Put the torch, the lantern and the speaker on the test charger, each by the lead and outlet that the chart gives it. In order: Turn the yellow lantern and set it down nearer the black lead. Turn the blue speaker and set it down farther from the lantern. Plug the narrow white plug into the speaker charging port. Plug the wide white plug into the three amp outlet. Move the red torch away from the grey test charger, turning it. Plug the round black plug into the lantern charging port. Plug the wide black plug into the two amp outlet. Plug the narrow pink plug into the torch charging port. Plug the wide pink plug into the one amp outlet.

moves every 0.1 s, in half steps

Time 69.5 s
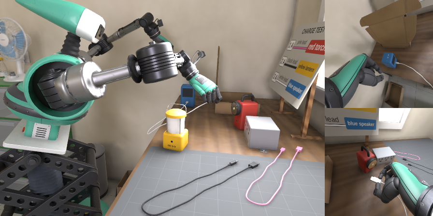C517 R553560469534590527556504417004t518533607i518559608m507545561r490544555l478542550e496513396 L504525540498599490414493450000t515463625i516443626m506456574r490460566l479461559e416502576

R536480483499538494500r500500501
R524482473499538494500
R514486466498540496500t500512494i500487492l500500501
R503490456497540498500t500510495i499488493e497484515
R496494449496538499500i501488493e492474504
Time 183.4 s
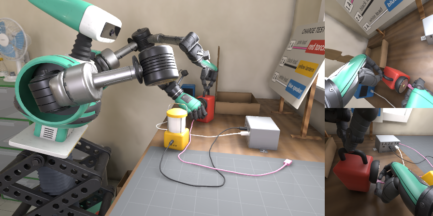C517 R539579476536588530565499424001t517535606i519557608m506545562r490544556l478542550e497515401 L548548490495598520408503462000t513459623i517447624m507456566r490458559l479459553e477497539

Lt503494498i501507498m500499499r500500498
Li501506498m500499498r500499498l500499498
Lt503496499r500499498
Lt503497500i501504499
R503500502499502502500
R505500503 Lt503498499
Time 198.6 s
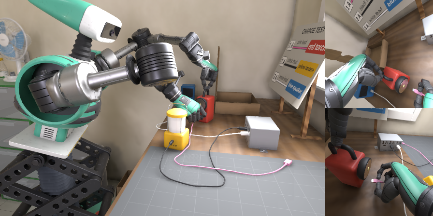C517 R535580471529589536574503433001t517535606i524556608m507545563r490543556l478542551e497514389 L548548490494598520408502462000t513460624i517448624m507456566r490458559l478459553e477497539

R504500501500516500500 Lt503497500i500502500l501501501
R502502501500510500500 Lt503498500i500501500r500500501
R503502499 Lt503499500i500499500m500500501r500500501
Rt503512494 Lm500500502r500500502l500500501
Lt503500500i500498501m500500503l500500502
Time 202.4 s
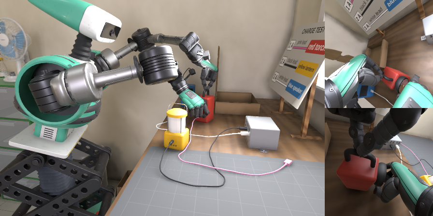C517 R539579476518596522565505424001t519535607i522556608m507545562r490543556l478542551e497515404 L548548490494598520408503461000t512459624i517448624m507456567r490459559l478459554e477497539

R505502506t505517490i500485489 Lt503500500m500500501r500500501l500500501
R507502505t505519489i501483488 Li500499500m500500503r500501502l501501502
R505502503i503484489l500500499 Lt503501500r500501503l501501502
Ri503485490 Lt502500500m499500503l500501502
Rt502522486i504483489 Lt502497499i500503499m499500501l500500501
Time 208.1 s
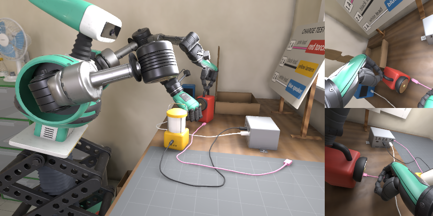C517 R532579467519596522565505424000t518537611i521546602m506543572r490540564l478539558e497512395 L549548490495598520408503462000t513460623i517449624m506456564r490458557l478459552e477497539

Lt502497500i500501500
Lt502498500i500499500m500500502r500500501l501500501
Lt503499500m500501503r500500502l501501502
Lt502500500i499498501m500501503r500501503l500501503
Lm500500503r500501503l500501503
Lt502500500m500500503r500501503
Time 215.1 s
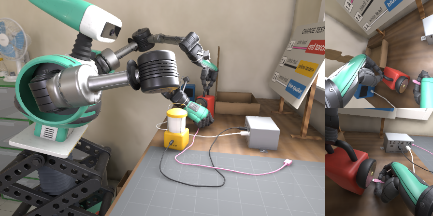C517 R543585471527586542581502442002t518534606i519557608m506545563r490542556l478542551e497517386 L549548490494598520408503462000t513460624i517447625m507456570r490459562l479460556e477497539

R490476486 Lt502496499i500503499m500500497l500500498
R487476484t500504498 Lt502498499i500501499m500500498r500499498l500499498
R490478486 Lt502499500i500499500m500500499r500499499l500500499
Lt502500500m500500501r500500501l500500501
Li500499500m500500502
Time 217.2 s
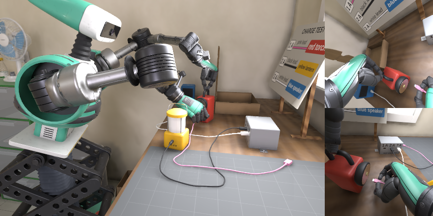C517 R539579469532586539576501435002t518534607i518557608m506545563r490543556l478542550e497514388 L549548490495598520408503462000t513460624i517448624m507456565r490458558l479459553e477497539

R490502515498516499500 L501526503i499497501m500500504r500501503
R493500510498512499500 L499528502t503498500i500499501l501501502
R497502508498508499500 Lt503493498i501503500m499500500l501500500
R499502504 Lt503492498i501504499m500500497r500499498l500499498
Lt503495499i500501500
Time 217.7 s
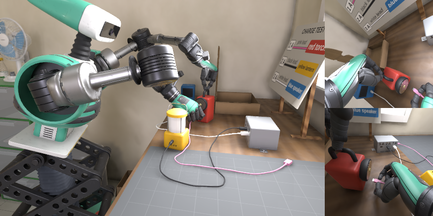C517 R536579472538586534568499427001t518535607i518557608m506545563r490543556l478542550e497515394 L549548490496598520408504461000t513460624i517449624m506456568r490459561l479460555e477498539

Lt503497499i500499500
Lt503498500i500498501
Lt503499500m500500501r500500501l501501501
Lm500500502r500501502l501501502
R504500501 Lm500500503
R506502502 Lr500501502l500500502
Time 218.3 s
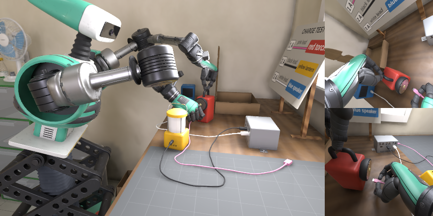C517 R536579472538586534568499427001t518535607i518557608m506545563r490543556l478542550e497515394 L549548490496598520408504462000t513461624i517449624m507456569r490459561l479460556e477498539

Lm500500502
Li499497501m499500502r500500502
R504502501 Ll500500501
Lt502499500
Lm500500501
R505500503 Lr500500501l500501501
R510500507502496501500
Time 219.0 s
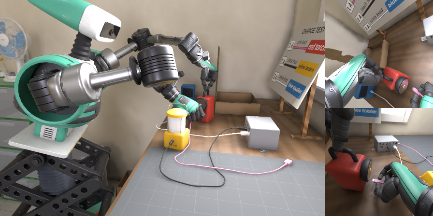C517 R537579472538586534568499427001t518535607i518557608m506545563r490543556l478542550e497515395 L549548490496598520408504462000t513460624i517448624m506456572r491459564l478461558e477498539

R514500512503492502500 Lm500500501
R515502513502490504500
R514500512501492503500
R510502510501494503500 Lt502500500
R508502506
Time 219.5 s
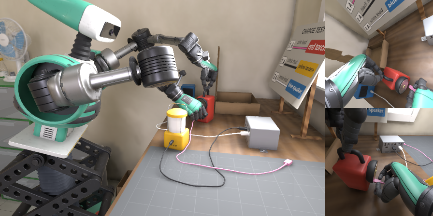C517 R539579475533586538573502432001t518535607i518557608m506545563r490543556l478542550e497515394 L549548490496598520408504462000t513460624i517448624m506456573r491459564l478461558e477498539

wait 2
Lt502499500
Li500498501m500500499
R503502502 Lr499500499l501499499
R504502505
R505502506500498500500
hold
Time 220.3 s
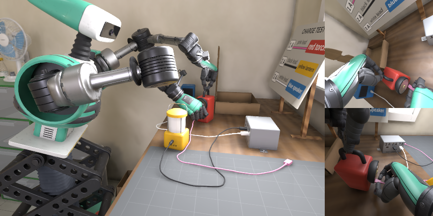C517 R540579476533586538573502432001t518535607i518557608m506545563r490543556l478542550e497516395 L549548490496598520408504461000t513461624i517448624m506456572r490459563l479460557e477498539

R505502503
hold
Lr500500501
Ll500500501
hold
Lm500500501
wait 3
R503502502
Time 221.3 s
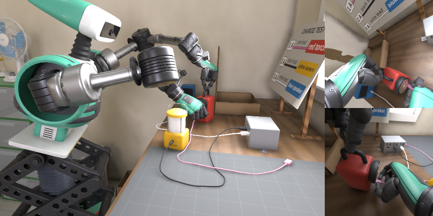C517 R540579476533586538574502433001t518535607i518557608m506545563r490543556l478542550e497516395 L549548490496598520408504461000t513461624i517448624m506456573r490459564l479460558e477498539

R505502503
hold
R505502503 L499528502
R507502505
hold
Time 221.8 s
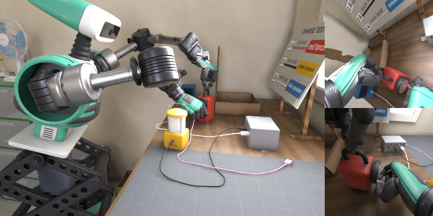C517 R540579477533586538574502432001t517535607i518557608m506545563r490543556l478542550e498516395 L549548490496598520408504461000t513460624i517448624m506456573r490459564l479460558e477498539

R507504505t500508495i502492495
Rt500510495i502490495
Rt501511494i502489494
R505502503t502512493i502488493
Rt502514492i503487492
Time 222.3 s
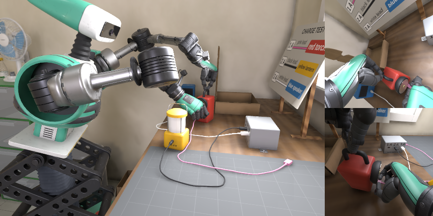C517 R541579477533586538574502432001t516535607i518557608m506545563r490543556l478542550e498516396 L549548490496598520408504461000t513460624i517448624m506456573r490459564l479460558e477498539

Ri503486492
Rt503517490i504484490 L499528502t502501500i499497501
R505502503498498499500 Lt502500500i499498501
R507502505498496499500i504484489
R507502505500492500500 L500528500t502497499i500501500m500500499r500500499l500500499
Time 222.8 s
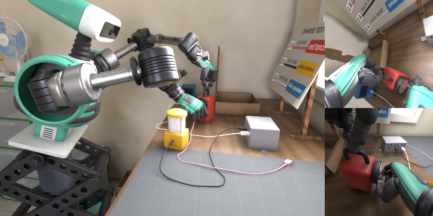C517 R541579477533586538575501434001t516535607i518557608m506545563r490543556l478542550e498516396 L548548489496598520408504461000t513460624i517448624m506456573r490459564l479460558e477498539

R507502505 Lt502496499i500502500m500500497r500500497l500500498
R505502506500504500500 L497528501t503496499
R504502508499510502500 Lm500500497r500500497l501499498
R504502508499504502500 Lt504498500i500501500m500500497r500499498l501499498
R504502505500496500500 L499528502t503499500i500500501m500500498
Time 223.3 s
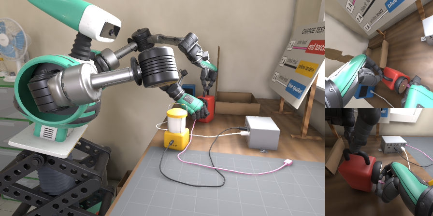C517 R541579477533587538574501433001t515535607i518557608m506545563r490543556l478542550e498516396 L548548489497598520408505462000t512460624i517447624m506456568r490459560l479459555e477498539

R505502503 Lt503500500i500499500m500501500r500500501l500501500
Lm500501502l500501501
Lt503501500i500498500r500500502l500501502
Lm500500502
Rt505519488i504482488 Lt503497499i500502500r500500501
R505502506t505520487i504481487 Lt504492498i501506498m500500498r500500499l501500499
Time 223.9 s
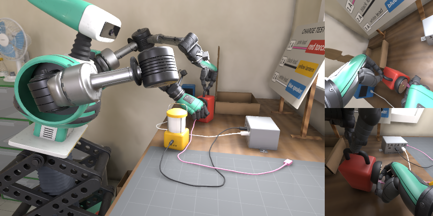C517 R541579477533586538575501434001t516535607i518557608m506545563r490543556l478542550e498516396 L548548489496598520408505461000t512461623i517447624m506457571r490459562l478460557e477498539

R507502507500496500500t505521487 Lt504489497i502510497m500500497r500500497l501499498
R508502506500492500500 Lt504490497i502509497m500500497
R508500506502490501500 L497528501t504492498i501507498m500500497r500500497l500499498
R506500509500500500500 Lt504496499i501504499m500500497r500499497l500500498
R505500511500510500500 Lt504498499i500503499l500500498
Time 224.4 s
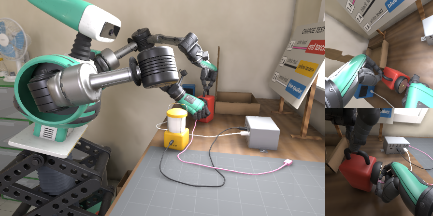C517 R541579477531586539577501436001t516535607i519557608m506545563r490543556l478542550e497516394 L548548489496598520408505461000t511458623i517447625m506456566r490459559l479459553e477498539

R505502511500508500500 Lt504500500i500502500m500499499r500499499
R504502508500498500500 Li500501500m500500501r500500501l500500501
R505502506 Lt504501501i500500501m500500503r500500503l500500502
Lm500500504r500501503l501501503
R505502506502498501500 L499528502i500499500r500501503
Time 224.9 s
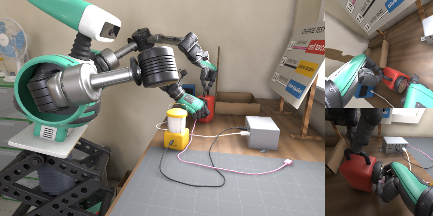C517 R541579477533586538576501435001t515535607i519558608m506545563r490543556l478542550e498516396 L548548489497598520408505461000t512460624i516447625m506456568r490459560l478460555e477497539

Lt503501500m500500503r500501503l501501502
Ll500500502
R504502508500500500500t507523484i505478484 Li500499500
R506502509500504500500 L499528502m500500501r500500501
R508502510 Lt502497500i500502500
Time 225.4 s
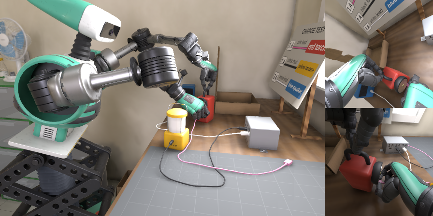C517 R541579478533586539575501434001t515535607i518558608m506545563r490543556l478542550e498516395 L548548489496598520408505461000t513461623i516445625m506456571r490460563l479460557e477498539

R508502510500500500500 Lt503494498i501506498m500500498r500499498l500500499
R508502510500500500500 L499528502t503492498i501508498m500500497r500500497l500500498
R506502512500508500500 Lt503495498i501506498m500500497r500500497
R506502512500512500500 L497528501t503497499i501504499m500500497r500500497l501499498
R508502510500504500500 Lt503499500i501503499
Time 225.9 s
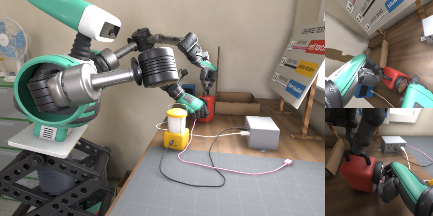C517 R541579478535586537572501430001t515535607i518558608m506545563r490543556l478542550e498516398 L548548489497598520408505461000t512459623i516445625m506456568r490459560l479460555e477498539

R508502510500496500500 Lt503500500i500502499m500500499r500499500
Li500502500m500500501r500500501l500500501
Lt503501501i500502500m500500502r500500502
Lt503498500i501505499l500501501
Li501504499
Lt502500500i500502499
hold
R509502511502498501500 Lm500501501r499500501l500500501
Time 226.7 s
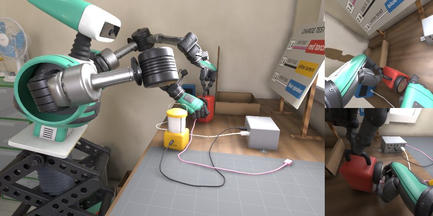C517 R541579478534586537573501431001t515535607i518558608m506545563r490543556l478542550e498516397 L548548489497598520408505461000t513460624i516444625m506456569r491459561l479460556e477497539

R509502511502494501500t508524484 Lt502501501i500501500m500501502
R509502508500492500500 L500528500t502500500r500500502
R507500507500500500500e499492509 Li500502500r500500501
R506500509500512500500 Lt502498500i500503500
R506502509500510500500 L499528502t502500500i500501499
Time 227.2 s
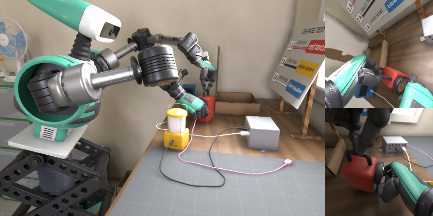C517 R542579479534586537573501431001t515535607i518558608m506545563r490543556l478542550e498515398 L548548489497598520408505461000t513460624i516444626m506457571r490459563l478460557e477498539

R507502507500498500500 Li500501499l501500501
Lt502501500m500500501r500500501
Lt502500500i500503500
Lt503494499i501508498m500500499
Lt505493499i501510497m500500497r500500497l500500498
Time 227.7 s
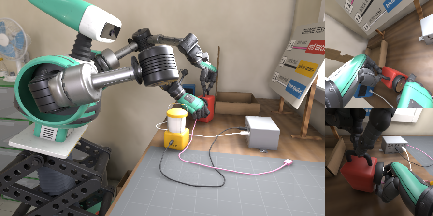C517 R542579479534586538573501432001t515535607i518558608m506545563r490543556l478542550e498515398 L548549488496598520408504462000t510459623i516442626m506457572r490459564l479460558e478498539

Lt506496500i501510497m500500497
R504502505 L502520508t506499501i501508498m500500497l500500498
R502502501 L505520513t506500501i501507498m500500499
R501502498t505514492i503486492 L506520516t506500501i501506498m500500501
Rt500501499i500498499 Lt506500501r500500501l500500501
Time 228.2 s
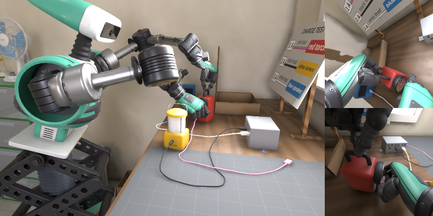C517 R542579479534586538573501432001t516535607i518557609m506545563r490543556l478542550e498515398 L548549488495598519408503462000t508459623i516443626m507457568r490459561l479460555e477498539

Rt499499500i500501500 Li500503499m500500502r500500502
Rt499498500i500502500 Lt507499500m500500502l500500502
Rt499497500i499503500 Lr500500502
Rt500497500i500503500 Lm500500502
Rt500495501i499506500m500499504r500499502l500499501 Ll501500501
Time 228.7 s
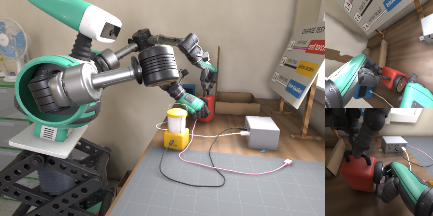C517 R542579478534586538573501432005t516533607i518560609m506545563r490543556l478542550e498515398 L548549489495598519408503462000t508461623i517444626m507457571r490459563l478460557e477498539

Rt501496499i499505499m500498507r500498506l501498505 Lt507499501
Rt501498499m500498507r500499504l501499504 Lr500500501
Rm500500506r500498504l501499506
R500500500t501500500m500501505r500499505 L500512507
R498496496l501499504 L501500506
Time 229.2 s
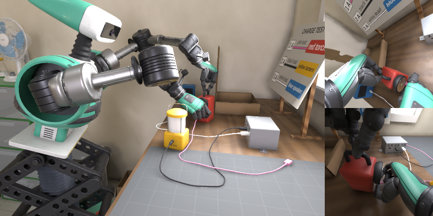C517 R542579478534586538573501432010t517529606i517565608m506543571r490540562l478540557e497515398 L548549489495598519408503462000t508461624i517444626m507457572r490459564l479460558e477498539

R494488491r500501503 L502484504e496488495
R487480484r500500502 L502470504
R482470478r500500501 L499452502t505498500i500502500m500500501
R479466474 L498436499t501502500i500498500r500500501l500500501
R483470479 L498436499t500505500i499495500m500500502
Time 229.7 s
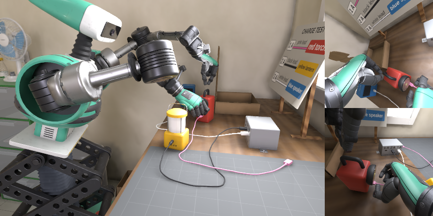C517 R539573474534586538573501432011t517529606i517566608m506544574r490540566l479539559e496511392 L548540490494598520408503461000t515461624i516446625m507457573r490459565l479460558e476495538

R491484489 L500464500t500506500i499494500
hold
hold
L500500500
hold
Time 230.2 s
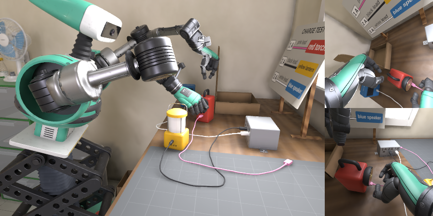C517 R538571473534586538573501432011t517529606i517566608m506544574r490540566l479539559e496510391 L549536490494598520408502462003t515467624i516440625m507457574r490459565l479460559e476494537

hold
hold
R496500499
hold
hold
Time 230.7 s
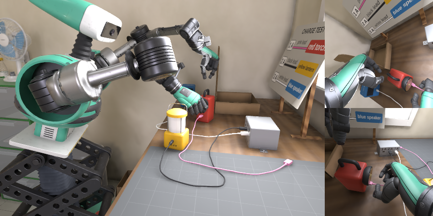C517 R537571472534586538573501432011t517529606i517566608m506544574r490540566l479539559e496510391 L549536489494598520408503462003t515467624i516440625m507457574r490459565l479460559e476494537

hold
R499480494498500499500t500498500i500501500 L508488481t500498500i500501500
R499462484497500498500t500496500i500503500 L518474459499498497500t500496499i500503499e512488455
R499464473495500497500 L528456432499496494500t502483494i503516494m500500498r500500499l500500499e517482426
R502482462493500495500 L532444418498496492500t500498500i500502500m499500500r500501501l500501501e518480408
R509498452492500494500 L537434411498496492500t501490496i501509496m500500499r500500499l500500499
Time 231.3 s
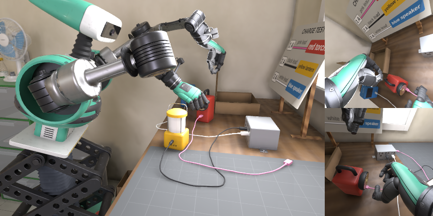C517 R537565468536587535573497432016t517525606i517568608m506544574r490540566l479539559e494507387 L554528478497598519409505460000t516459622i517447623m506457573r490460565l478461559e479491524

R517506444493502495500 L534430419498496492500t500497499i500503499m500500497r500500497l501499497
R533506428494502498500 L520430439497496493500t500503501i500497501m500500501r500500501l500500501
R549500415494504501500 L505432465497498493500t500502501i500498501m500500499r500500499l501500500
R563492409495504504500 L488446504m500500498l500500499
R570486410498506506500 L472464537498502499500t501489496i501511496r500500497
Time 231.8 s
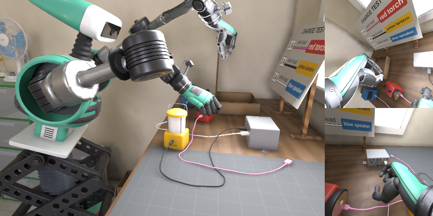C517 R547565449537588530572493431016t517525606i517569608m506544574r490540566l479539559e491507373 L558512466501598517410508457000t515461623i517445624m506456572r490460564l479460558e479488507

R575482413500506507500 L462484562t500500501i499499500m500500502r500500502l500500502e479478576
R575482413502506508500 L459496569501502503500t501490497i501508497m500500501r500500501l500500501e475484585
R573484412503506507500 L459506566499502504500t500504502i500496502m500500503r500500503l500500502e476490581
R571486408503506507500 L464512560501502506500t500501500i500499501m500500501r500500501
R566492405503506507500 L470520547501502506500t500504501i500497501m500500502r500500501
